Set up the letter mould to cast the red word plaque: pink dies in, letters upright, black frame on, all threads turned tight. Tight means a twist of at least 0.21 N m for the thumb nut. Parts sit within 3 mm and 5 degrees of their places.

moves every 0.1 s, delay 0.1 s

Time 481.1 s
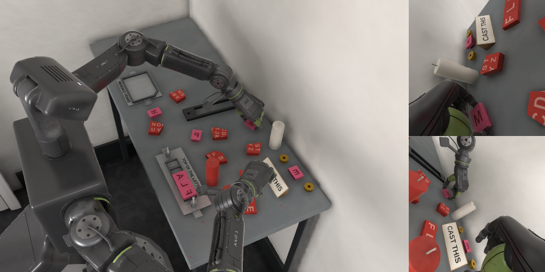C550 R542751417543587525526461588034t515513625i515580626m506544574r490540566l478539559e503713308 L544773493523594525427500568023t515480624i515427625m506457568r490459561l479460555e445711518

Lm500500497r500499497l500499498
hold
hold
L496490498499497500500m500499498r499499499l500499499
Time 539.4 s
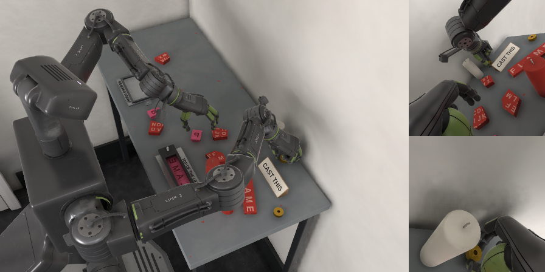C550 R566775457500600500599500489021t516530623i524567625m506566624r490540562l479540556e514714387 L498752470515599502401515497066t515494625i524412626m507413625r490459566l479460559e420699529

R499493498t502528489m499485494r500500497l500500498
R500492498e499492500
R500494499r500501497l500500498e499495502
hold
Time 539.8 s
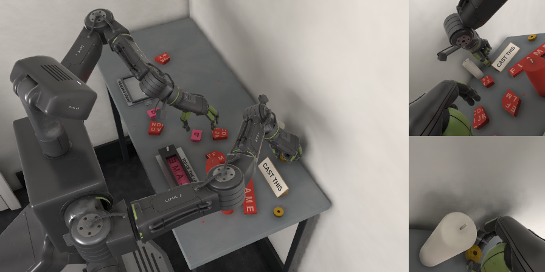C550 R566773456500600500599500489021t516529624i524566625m506565624r490540559l479540554e514713387 L498752470515599502401515497066t515494625i524412626m507413625r490459566l479460559e420699529

hold
Rr500501498l500501498
R499497498 Lt500495500i500505500m499506500
R499489495502499501500 Lt500489500i500511500m499511500
R498481490504498502500r499501499 Lt500494500i500506500m500507500
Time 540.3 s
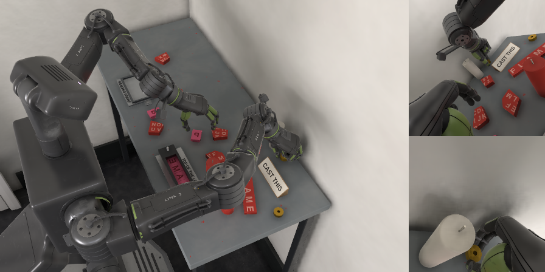C550 R566772456500600500599500489021t516529624i524566625m506565624r490542556l478541551e514711386 L498752470515599502401515497061t515491625i524415626m506416625r490459566l479460559e420699529

R497477479505497502500 Lt500492499i499503499m500504499r500500499l500500499
R495478467507497502500 L499497498t500498500i500503500m500503500r500501500l500501500
R493482457508496502500e511490440 L501489497500501501500t500497500
R491487451508495501500e506492434 L503480495500502501500t501490499i500507500m500506499r500500499l500500499
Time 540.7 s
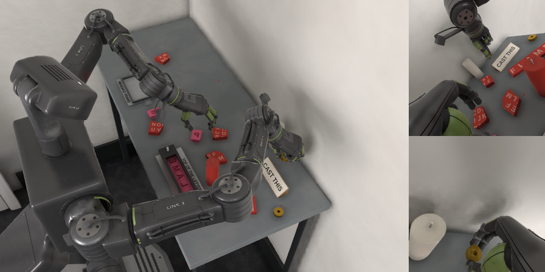C550 R565764449498600507600503493021t516529624i524566625m506565624r490542555l478542551e518708372 L498751470515599502401515497047t515483624i524421625m506422625r490460565l479461559e420699529

R490490449508495499500e500495432 L510473488501503501500t500499500i500501500m500501500r500499500l500499500
R490493448507495498500 L517471480501503501500m500499500
R491493449505495497500 L526477471500504502500i500498500r500500501l500500501
R491494450504495495500 L531486465500505502500
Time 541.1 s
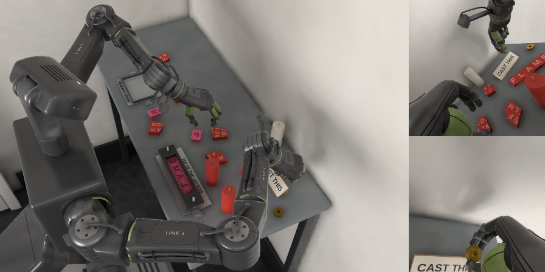C550 R561759428498598519600502501021t516529624i524566625m506565624r490543555l478542551e518705343 L503741465514599502401514501040t515480624i524425625m506425625r490459565l478460559e425693526

R490493451502494494500 L533495463501506502500
R489493450500494493500 L533500463501506502500e540495469
R488493451499495492500 L533504463500506502500e538498468
R488493452497495492500 L533506463500506501500e536503467
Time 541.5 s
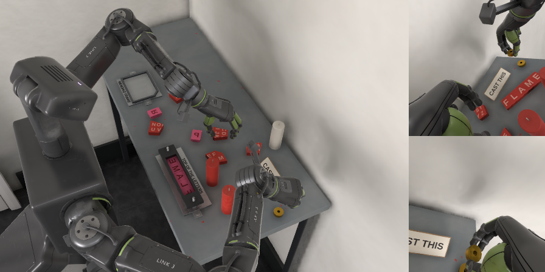C550 R556757403507597522599491510021t516529624i524566625m506565624r490543555l478542551e506708313 L519739447509600502401509510043t515482624i524424625m506424625r490460566l478461560e446689510

R489493452495496492500 L533508464500507501500e534507466
R489494453493496492500t501528489r500501500 L533510465500507502500e531510465
R489493454492496492500 L533511465499506502500e530513463
R489493456491497493500 L532512464499506501500e528515461
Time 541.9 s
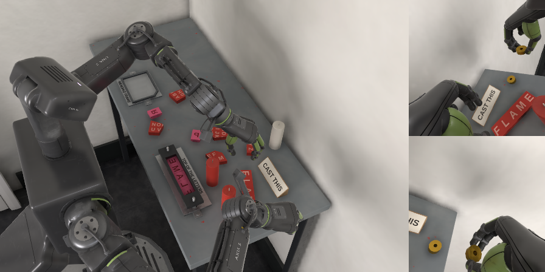C550 R553754384516597517597481517021t515529624i524566625m506565624r490543555l478542551e495711299 L532742433506600502402505519043t515482624i524424625m506424625r490460566l478461560e457691498

R490493461491498495500 L532514465500506501500e526518458
R492494467492498497500 L531518466500506501500e524529458
R494495475494499498500 L529522470500506501500e520532459
R495497482495499499500 L526527473500505501500
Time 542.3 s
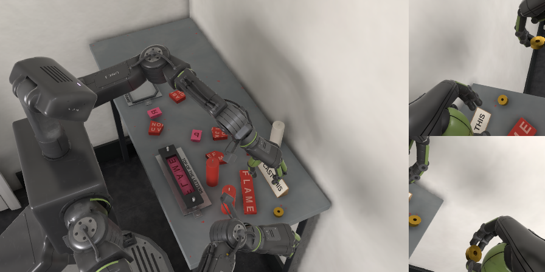C550 R549752366524597506594475523021t515529624i524566625m506565624r490543556l478542551e482714288 L546749417503600501404502528043t515482624i524424625m506424625r490460566l478461560e469700480

R497497491 L520528479499504501500
R498498498499500500500 L513528486500503500500
L507524494500502499500
L503519498500501500500
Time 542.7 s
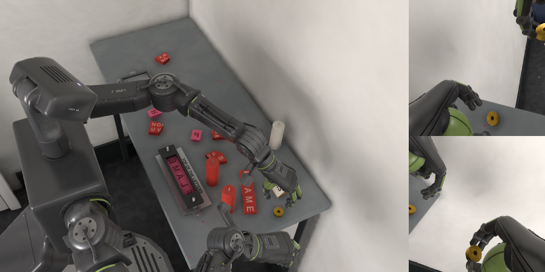C550 R548752361525597502594475525021t515529624i524566625m506565624r490543556l478542551e478715286 L555761407500600500406500535043t515482624i524424625m506424625r490460566l478461560e474711465

L500510500
hold
L499499501
hold
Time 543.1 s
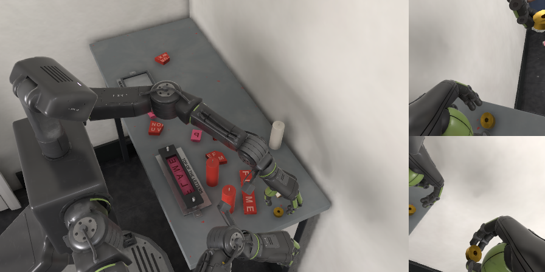C550 R548751361525597501594475525021t515529624i524566625m506565624r490543556l478542551e478715286 L556767406500600500407500536043t515482624i524424625m506424625r490460566l478461560e474715463

hold
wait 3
R498498502 L498498501
hold
hold
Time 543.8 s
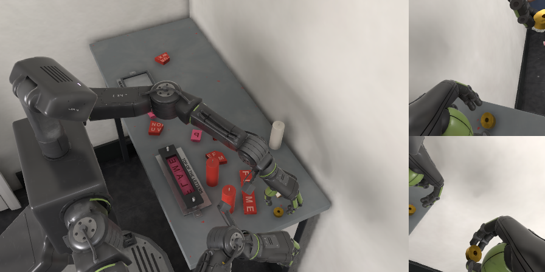C550 R548752361525597501594476525021t515529624i524566625m506565624r490543556l478542551e478715286 L556767406500600500406500535043t515482624i524424625m506424625r490460566l478461560e474715463

hold
L498502500
L498506500
L498507500
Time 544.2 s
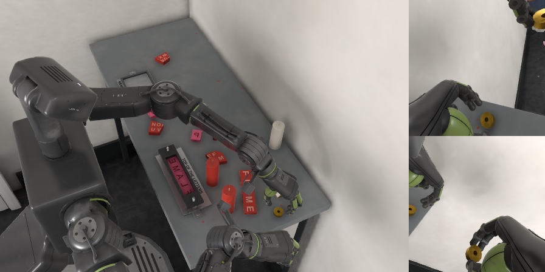C550 R548751362525597501594476525021t515529624i524566625m506565624r490543556l478542551e478715286 L556768406500600500406500535043t515482624i524424625m506424625r490460566l478461560e474715463

L498507500
L498509499
L498510500e499512499
L499507500
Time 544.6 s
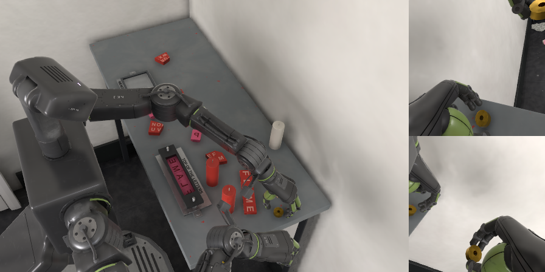C550 R548751362525597501594476525021t515529624i524566625m506565624r490543556l478542551e478715286 L556772406500600500406500535043t515482624i524424625m506424625r490460566l478461560e474717463

L499504501
L499500500
L498500501
hold
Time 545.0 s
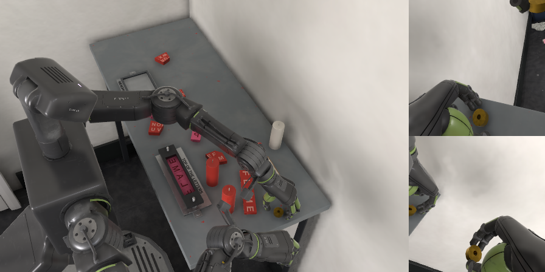C550 R548751362525597501594476525021t515529624i524566625m506565624r490543556l478542551e478716286 L556774406500600500406500535043t515482624i524424625m506424625r490460566l478461560e474720463

Lt500493500i500506500m500506500
Lt500487500i500512500m500512500
Li500512500m500512500
Lt500498500i500503500m500502500
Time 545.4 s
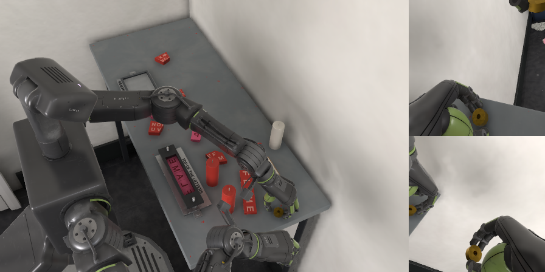C550 R548751362525597501594476525021t515529624i524566625m506565624r490543556l478542551e478716286 L556774406500600500406500535024t515473625i524433626m506433625r490460566l478461560e474720463

Lt501491497i499504498m500503498r500500499l501500499
Lt502478493i498509497m500508496r500500497l501500497
Lt503468487i498515495m499514494
Lt503471488r500500497
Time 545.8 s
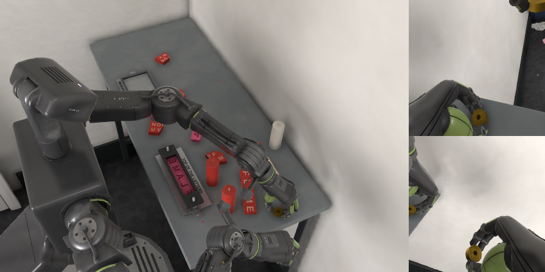C550 R548751362525597501594476525021t515529624i524566625m506565624r490543556l478542551e478716286 L556774406500600500406500535021t515470624i524434625m506433625r490460564l479461557e474720463

Li498517495m500515494r500500497l501500498
L499497500l501500498
L499495500t503473489r500500497l500500498
L498492500r500500497l500500498
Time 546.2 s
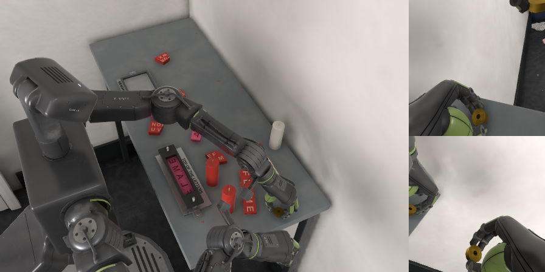C550 R548751362525597501594476525021t515529624i524566625m506565624r490543556l478542551e478716286 L556773406500600500406500535020t515470623i525434625m507434625r490460561l479461555e474720463

L498491500
Ri497484494 Lm499515494r500499497l500499498
L499497501
hold
